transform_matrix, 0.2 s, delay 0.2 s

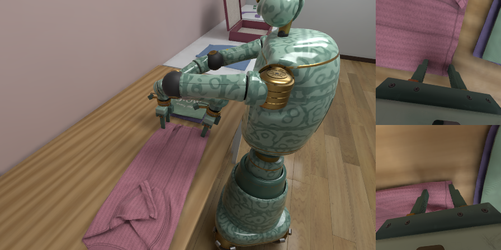R 532 75 23, -1 0 -100, 3 -100 0, 50. L 320 68 26, 25 1 -97, 2 -100 -1, 49. Base. Camera 104 914 725, 27 -75 -61, -94 -35 2
right matrix: 1.000 0.027 -0.009 0.532 0.027 -1.000 0.003 0.075 -0.009 -0.003 -1.000 0.023; gripper: 0.050
left matrix: 0.969 0.025 0.246 0.320 0.023 -1.000 0.011 0.068 0.246 -0.005 -0.969 0.026; gripper: 0.049
base: 0.000 0.000 0.000

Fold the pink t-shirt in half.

right matrix: 1.000 0.027 -0.008 0.532 0.027 -1.000 0.003 0.075 -0.008 -0.003 -1.000 0.020
left matrix: 0.969 0.025 0.246 0.320 0.023 -1.000 0.011 0.068 0.246 -0.005 -0.969 0.022; gripper: 0.050
